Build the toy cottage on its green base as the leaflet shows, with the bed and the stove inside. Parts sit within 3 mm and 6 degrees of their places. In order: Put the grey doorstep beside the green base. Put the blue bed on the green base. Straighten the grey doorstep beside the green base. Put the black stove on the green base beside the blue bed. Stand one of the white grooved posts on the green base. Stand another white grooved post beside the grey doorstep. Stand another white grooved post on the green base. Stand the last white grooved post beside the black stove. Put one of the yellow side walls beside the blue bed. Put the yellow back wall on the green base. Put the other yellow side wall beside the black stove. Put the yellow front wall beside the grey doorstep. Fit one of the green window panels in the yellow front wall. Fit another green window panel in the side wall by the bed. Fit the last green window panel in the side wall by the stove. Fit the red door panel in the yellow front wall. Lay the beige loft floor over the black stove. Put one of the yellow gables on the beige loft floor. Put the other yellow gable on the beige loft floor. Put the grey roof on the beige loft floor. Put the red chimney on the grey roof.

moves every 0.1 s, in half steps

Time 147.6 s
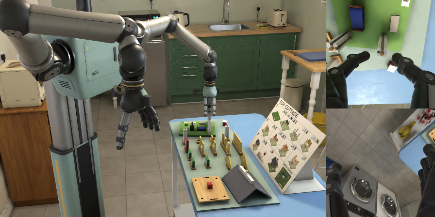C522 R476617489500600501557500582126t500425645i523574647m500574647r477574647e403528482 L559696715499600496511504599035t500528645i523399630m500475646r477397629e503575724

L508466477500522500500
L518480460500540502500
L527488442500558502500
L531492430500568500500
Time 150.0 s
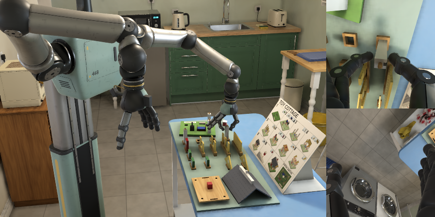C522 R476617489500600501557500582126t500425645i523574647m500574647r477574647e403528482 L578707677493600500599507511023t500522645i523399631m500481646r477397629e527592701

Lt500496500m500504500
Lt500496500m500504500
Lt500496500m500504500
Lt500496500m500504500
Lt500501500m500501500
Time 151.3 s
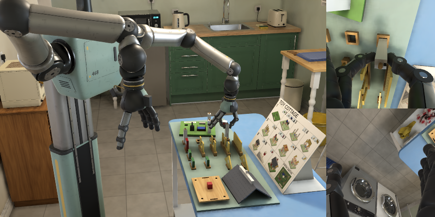C522 R476617489500600501557500582126t500425645i523574647m500574647r477574647e403528482 L578702677493600500599507511012t500517644i523411640m500487646r477408638e526590704

L470406524500504500500
L445408542500508500500r500503502
L424424559500510500500r500504502
L410442573500510502500
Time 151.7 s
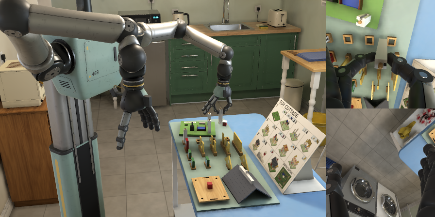C522 R476617489500600501557500582126t500425645i523574647m500574647r477574647e403528482 L568684686494600500600506506012t500517644i523411640m500487646r477413641e514579717

L403464576500510502500e413458561
L401484576500512500500r500504502e411464551
L398500579498514500500e408466544
L403518578498512502500r500504502e418468534
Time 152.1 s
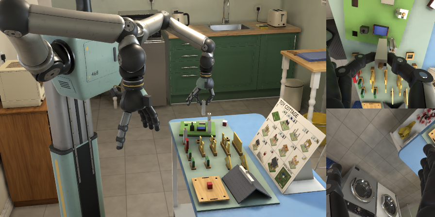C522 R476617489500600501557500582126t500425645i523574647m500574647r477574647e403528482 L547680703494600501600506497012t500517644i523411640m500487646r477417643e493571729

L407538574500510502500e436474522
L414556567500510500500r500503501
L433566552500508500500
L456568534500506500500r500503501
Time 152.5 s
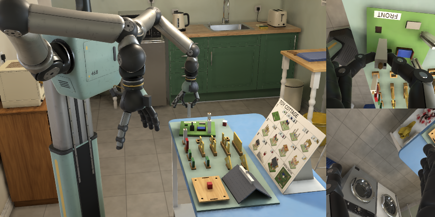C522 R476617489500600501557500582126t500425645i523574647m500574647r477574647e403528482 L529691717493600500599507490012t500517644i523411640m500487646r477421644e483566732

L477558517
L489540506
L496520501
hold
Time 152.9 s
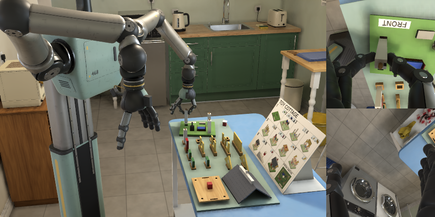C522 R476617489500600501557500582126t500425645i523574647m500574647r477574647e403528482 L526701719493600500599507489012t500517644i523411640m500487646r477422645e487569732

hold
hold
hold
L498500500
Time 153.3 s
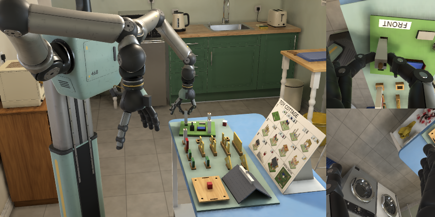C522 R476617489500600501557500582126t500425645i523574647m500574647r477574647e403528482 L526701720493600501599507489012t500517644i523411640m500487646r477422645e487569732

L498504500500502500500e498508502
L498508500e502510500
L498508500
L498506500
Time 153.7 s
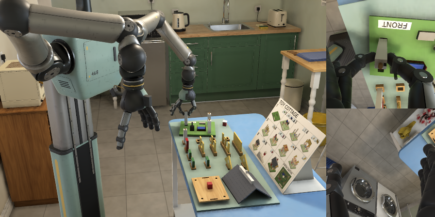C522 R476617489500600501557500582126t500425645i523574647m500574647r477574647e403528482 L526702720493600501599507488012t500517644i523411640m500487646r477422645e488570731

L498506498
L498506498
L496506499
L496508501
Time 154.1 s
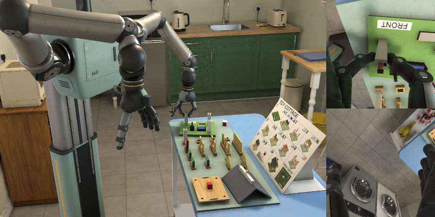C522 R476617489500600501557500582126t500425645i523574647m500574647r477574647e403528482 L526704719493600501599507488012t500517644i523411640m500487646r477422645e489571731

L498508500
L498504500
hold
hold
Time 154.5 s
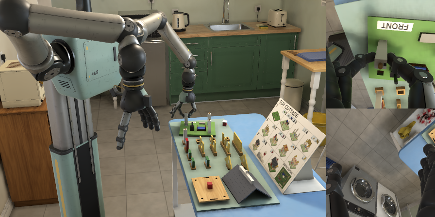C522 R476617489500600501557500582126t500425645i523574647m500574647r477574647e403528482 L526705720493600501599507488012t500517644i523411640m500487646r477422645e490571731

hold
L498500500t500494498m500509497
Lt500501500m500501500
Lm500499500
Lt500501500
L496498499t500501500m500499500
L496494499t500501500
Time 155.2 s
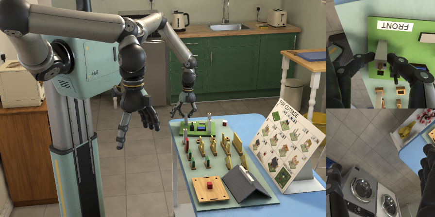C522 R476617489500600501557500582126t500425645i523574647m500574647r477574647e403528482 L526705720493600501599507488016t500519644i523411640m500485646r477422645e490572731

L498482500t500505500i500499499m500495500r500498499
L498468500t500510500i500493495m500490500r500488494
L497456495t500508500i500494496r500486492
L496452485500498500500t500505500i500489491r500486492
